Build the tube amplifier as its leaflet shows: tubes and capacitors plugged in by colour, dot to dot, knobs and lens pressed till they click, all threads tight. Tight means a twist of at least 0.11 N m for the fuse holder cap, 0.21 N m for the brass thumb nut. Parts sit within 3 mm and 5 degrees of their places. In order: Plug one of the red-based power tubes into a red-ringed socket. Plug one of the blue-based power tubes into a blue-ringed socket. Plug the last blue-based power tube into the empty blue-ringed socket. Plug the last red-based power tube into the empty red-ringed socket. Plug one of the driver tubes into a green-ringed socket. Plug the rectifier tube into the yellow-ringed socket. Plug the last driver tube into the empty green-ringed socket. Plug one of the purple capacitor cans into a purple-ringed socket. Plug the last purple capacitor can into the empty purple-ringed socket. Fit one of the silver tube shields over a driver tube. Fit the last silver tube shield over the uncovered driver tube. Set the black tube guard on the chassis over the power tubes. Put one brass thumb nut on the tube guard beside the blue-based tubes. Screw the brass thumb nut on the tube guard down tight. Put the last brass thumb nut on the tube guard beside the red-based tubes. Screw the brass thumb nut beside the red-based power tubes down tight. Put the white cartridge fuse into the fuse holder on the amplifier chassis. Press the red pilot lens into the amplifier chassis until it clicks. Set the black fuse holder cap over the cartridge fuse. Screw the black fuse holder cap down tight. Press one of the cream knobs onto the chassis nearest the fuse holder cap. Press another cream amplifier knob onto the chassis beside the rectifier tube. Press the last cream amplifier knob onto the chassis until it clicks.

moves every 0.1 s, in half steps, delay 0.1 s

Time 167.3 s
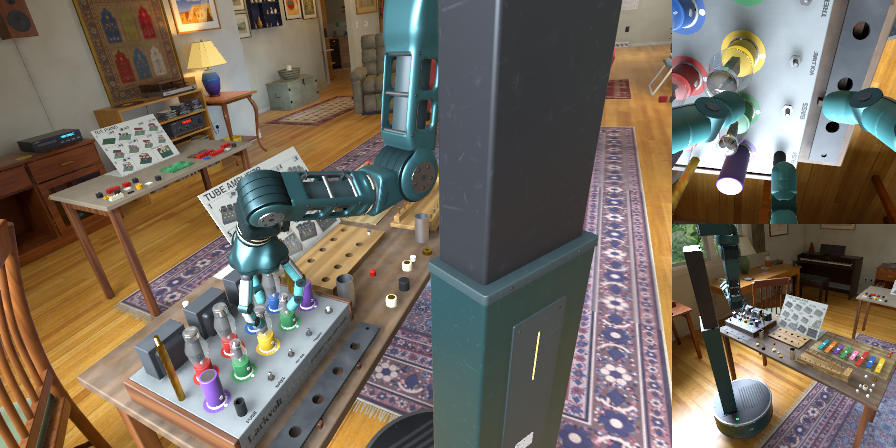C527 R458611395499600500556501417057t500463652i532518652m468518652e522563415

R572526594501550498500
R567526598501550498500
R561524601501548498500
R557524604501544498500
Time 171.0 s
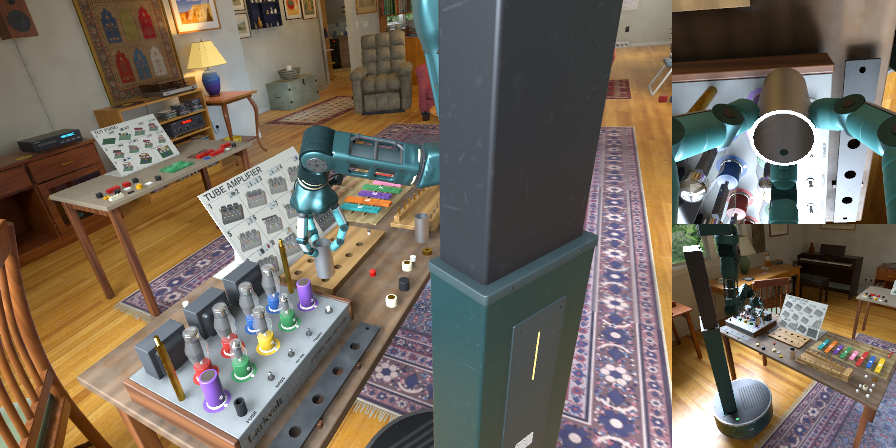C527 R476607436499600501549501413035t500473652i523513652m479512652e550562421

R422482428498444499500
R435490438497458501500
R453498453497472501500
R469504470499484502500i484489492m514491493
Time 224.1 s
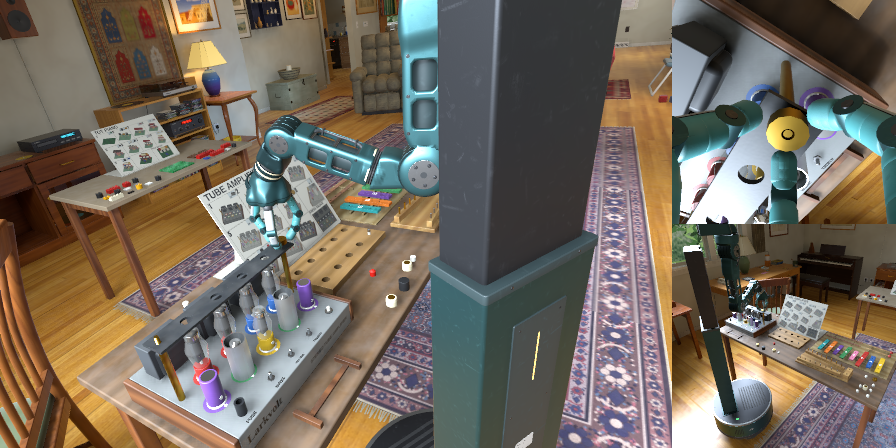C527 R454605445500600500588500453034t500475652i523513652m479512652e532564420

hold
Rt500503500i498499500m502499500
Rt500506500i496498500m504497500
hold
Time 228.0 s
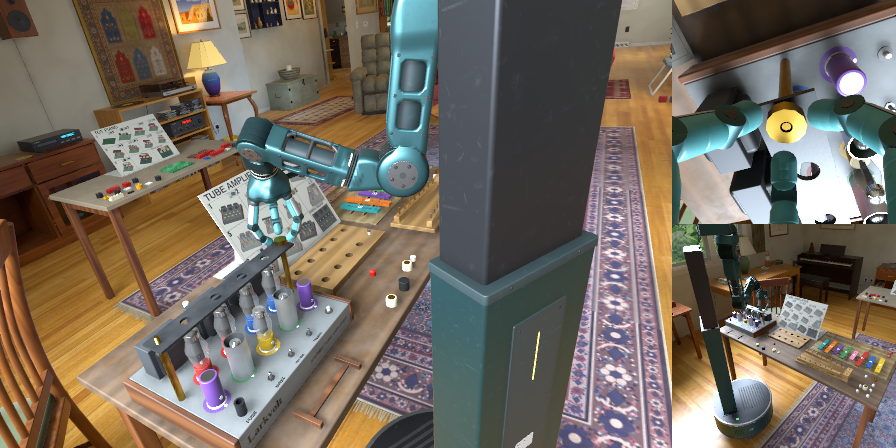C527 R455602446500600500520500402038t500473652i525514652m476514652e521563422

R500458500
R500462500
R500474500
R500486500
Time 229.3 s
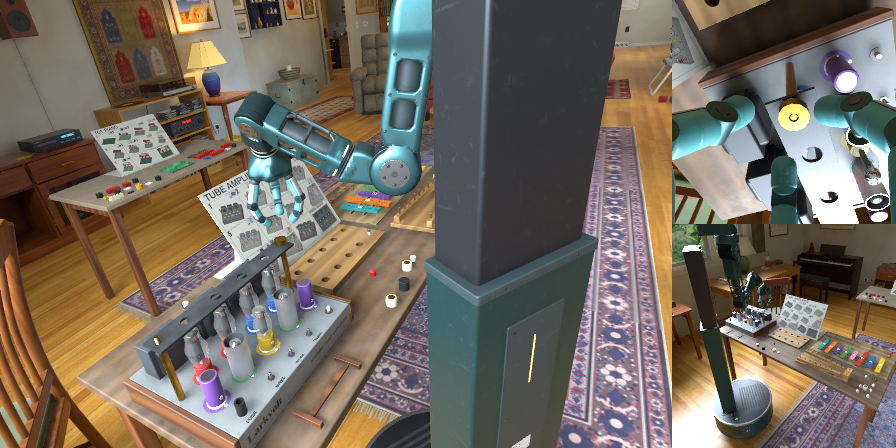C527 R457593451500600500514500401045t500470652i527515652m473515652e519563423

B500500447
R502500501 B500500440
B500500434
B500500429
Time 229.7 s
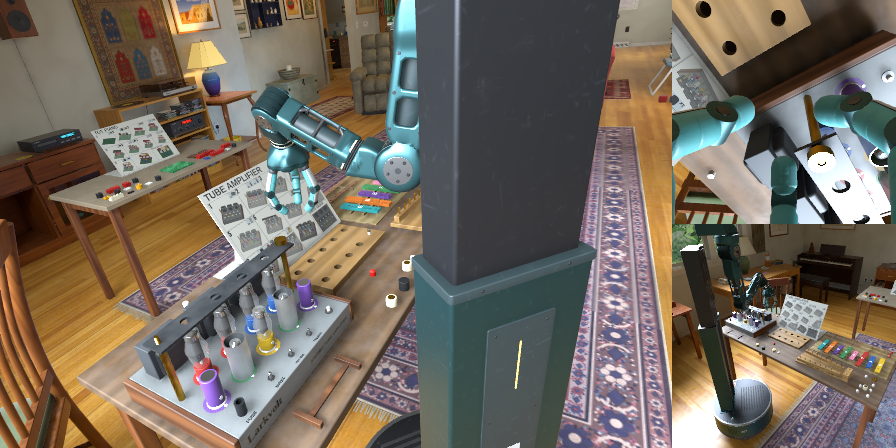C527 R467593464500600500497500400045t500470652i527515652m473515652e522563426

B500500425
B500500422
R502500501 B500500419
B500500418
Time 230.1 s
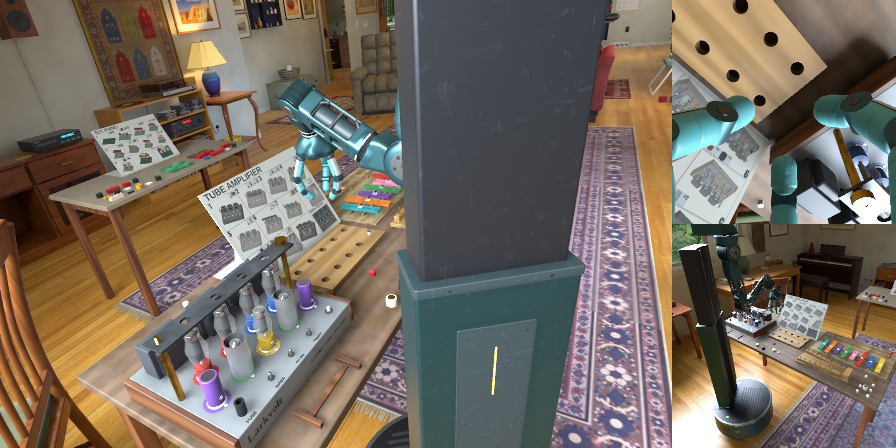C527 R482593479500600500475500403045t500470652i527515652m473515652e528563430

B500500418
B500500419
B500500421
B500500424
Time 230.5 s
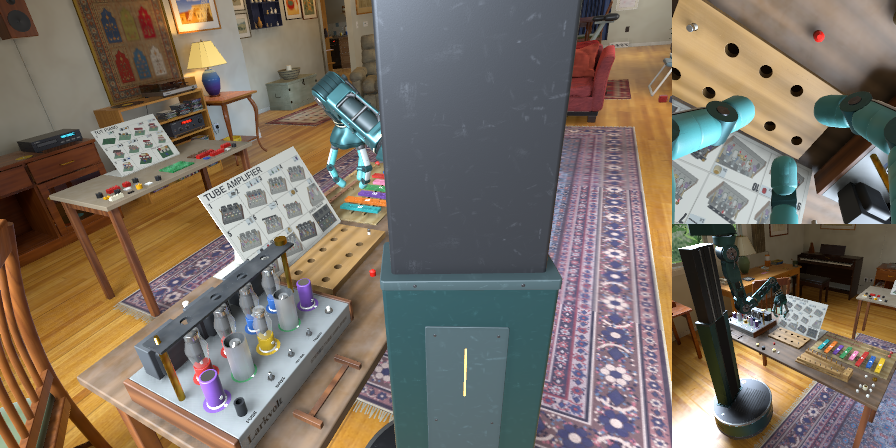C527 R503593491500600500452500412045t500470652i527515652m473515652e535563432

B500500429
B500500434
B499500441
B499500448
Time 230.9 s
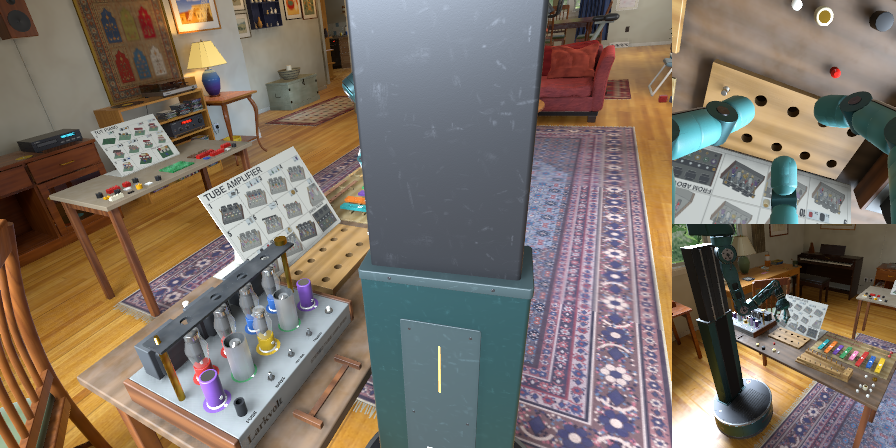C527 R522593497500600500435500424045t500470652i527515652m473515652e541563432

R497500501 B500500455
B501500463
B500500473
B500500482
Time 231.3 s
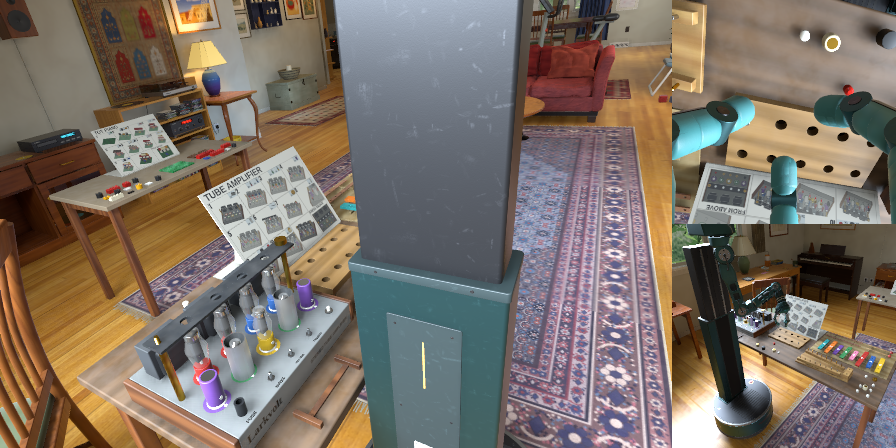C527 R534593499500600500425500433045t500470652i527515652m473515652e545563432

R498498499 B500500491
hold
hold
hold
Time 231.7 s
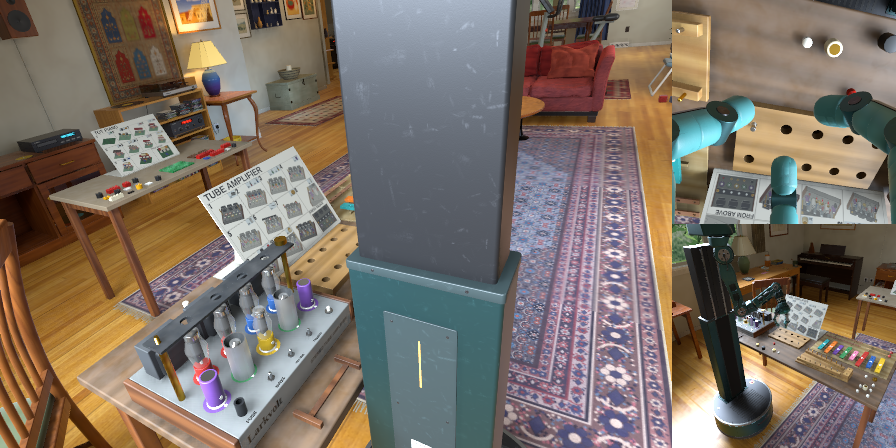C527 R536593499500600500424500435045t500470652i527515652m473515652e546563432

hold
B501500500
B504500500
B511500500
B518500500
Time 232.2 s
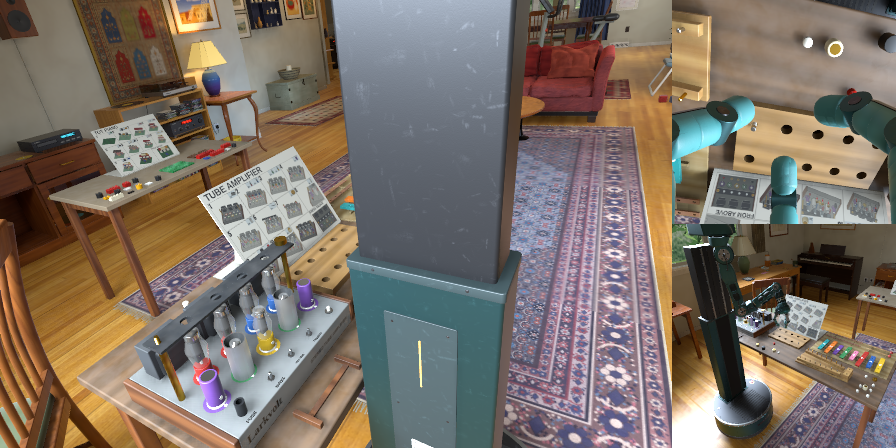C527 R536593499500600500424500435045t500470652i527515652m473515652e546563433

B525500500
B532500501
B538500501
B544500501
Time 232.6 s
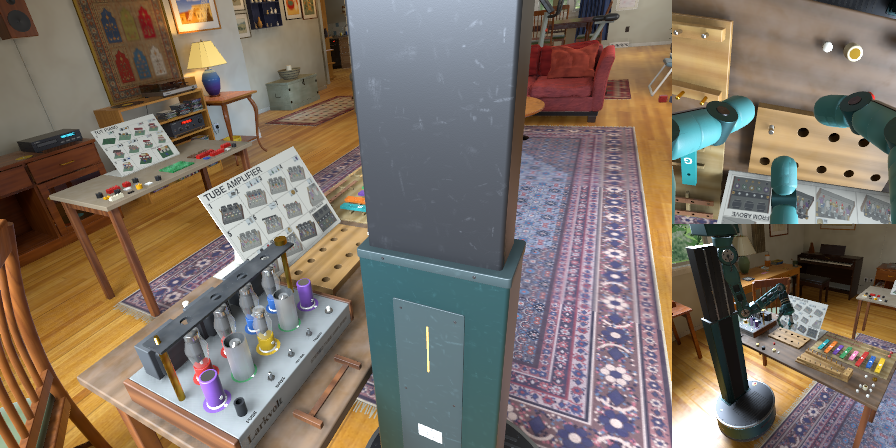C527 R541593508500600500424500435045t500470652i527515652m473515652e552563441

B549500501
B554500501
B558500501
B564500499
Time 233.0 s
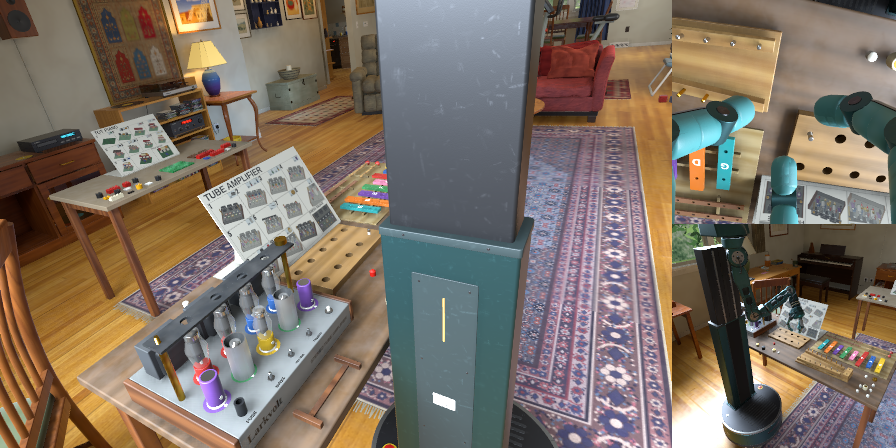C527 R552592525500600500424500435045t500470652i527515652m473515652e562563459

B568500501
B569500501
B571500501
B573500501
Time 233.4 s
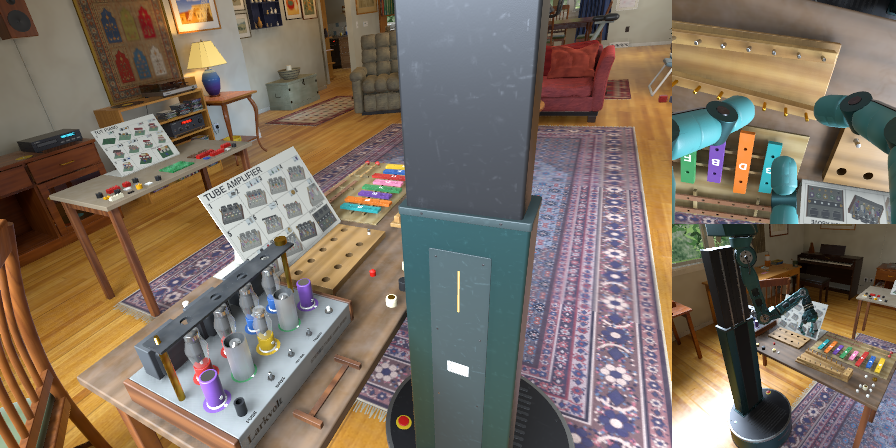C527 R565592548500600501424501435045t500470652i527515652m473515652e577563486

B572500501
B574500501
B573500502
B571500501
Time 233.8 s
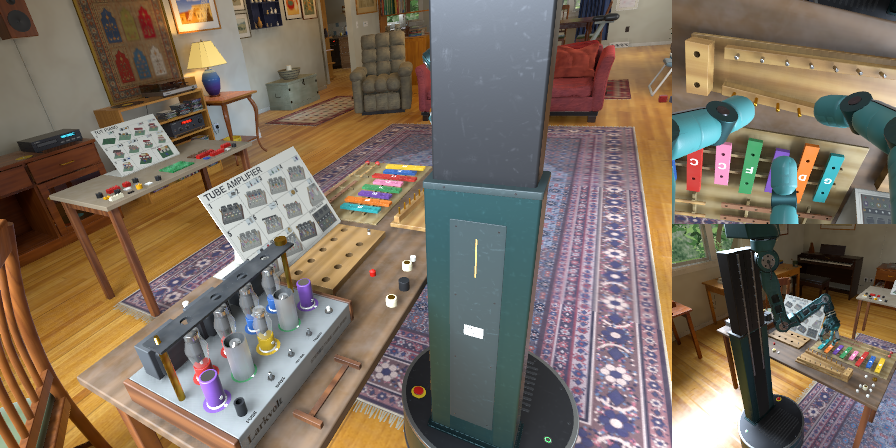C527 R583592576500600500424500435045t500470652i527515652m473515652e593563513

B568500501
B566500501
B562500501
B561500500
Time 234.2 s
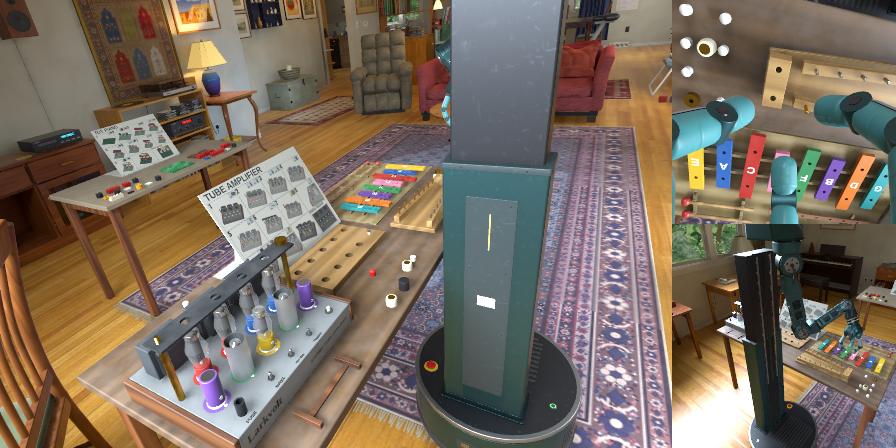C527 R599592603499600499425499434045t500470652i527515652m473515652e608563538

B555500501
B549500501
B543500501
B537500500
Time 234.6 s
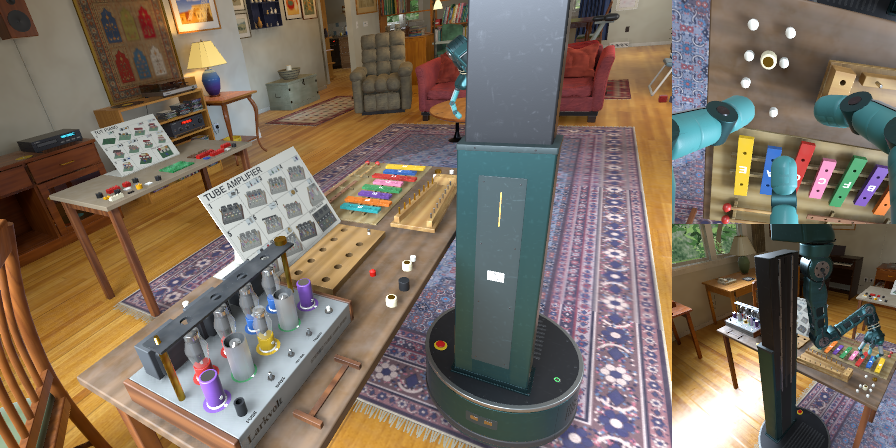C527 R611593624500600500425499434045t500470652i527515652m473515652e622563556

B532500500
B526500500
B519500500
B512500500
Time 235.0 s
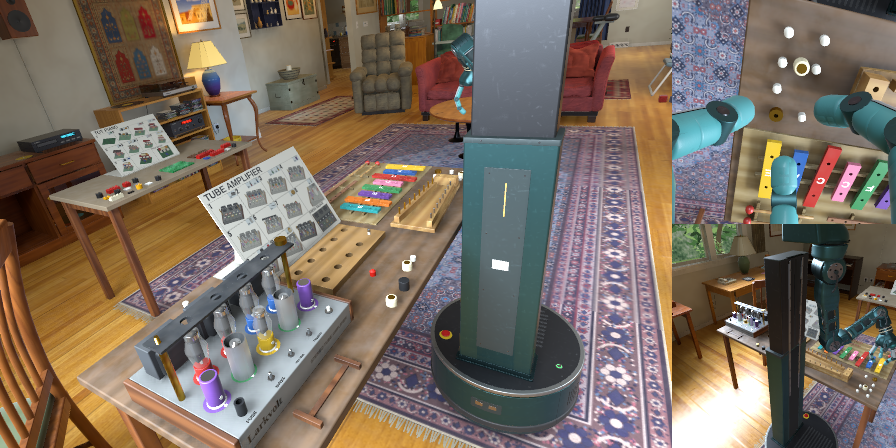C527 R618593636500600500425499434045t500470652i527515652m473515652e629563568

hold
hold
hold
hold
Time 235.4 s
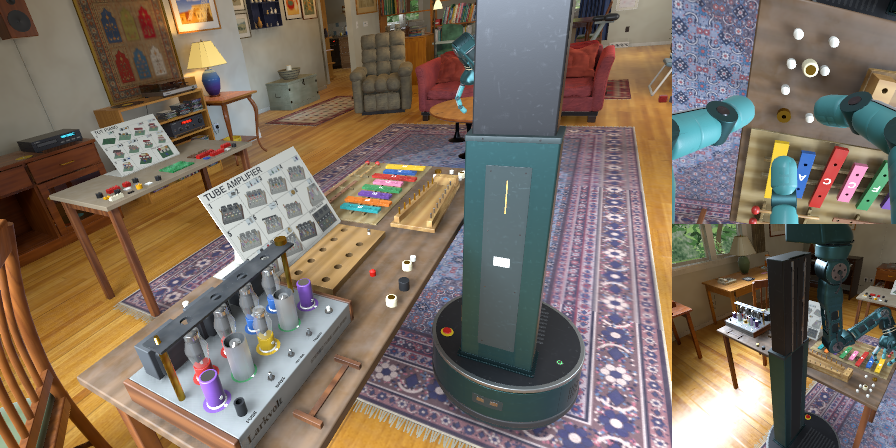C527 R619592638500600500425500434045t500470652i527515652m473515652e630563571

hold
R490516506500496500500
R477530507500492500500
R466550510500486500500
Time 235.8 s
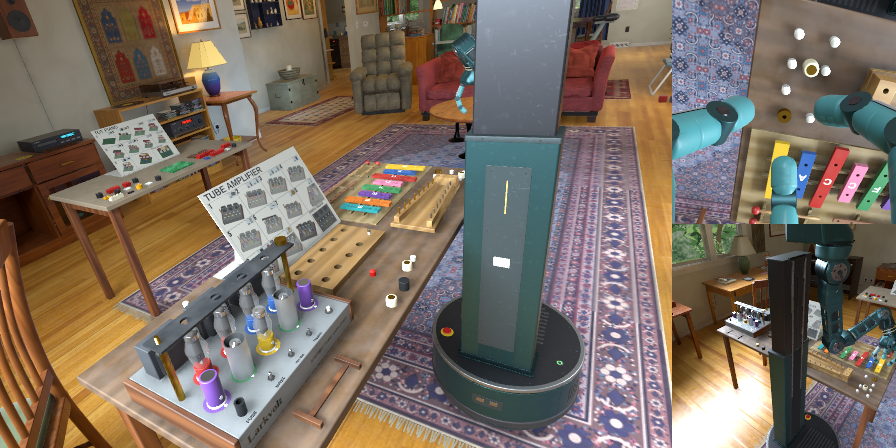C527 R619594639500600500425500433045t500470652i527515652m473515652e630563571

R457568514500478500500
R449586519500468500500
R444596523502460501500
R442602523502456501500
